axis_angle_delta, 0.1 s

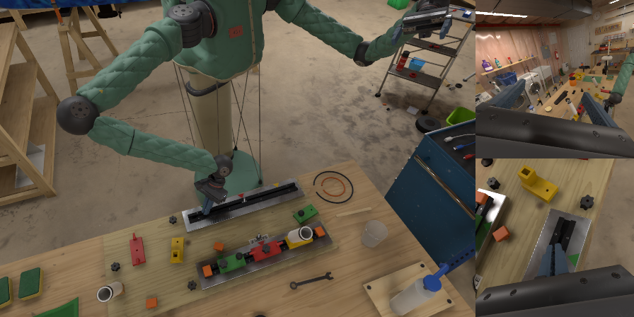R 523 -547 62, 8 -53 -85, -99 -15 0, 4. L 812 67 682, 26 -96 -7, -88 -21 -42, 110. Base. Camera 1075 -865 1124, -48 43 -76, 67 74 -1

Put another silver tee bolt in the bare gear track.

right position: 0.0 0.0 -0.1; gripper: 2.2
left position: 0.1 0.0 0.0; rotation: 0.23 0.97 0.03 0.1
base: 0.0 0.0 0.0
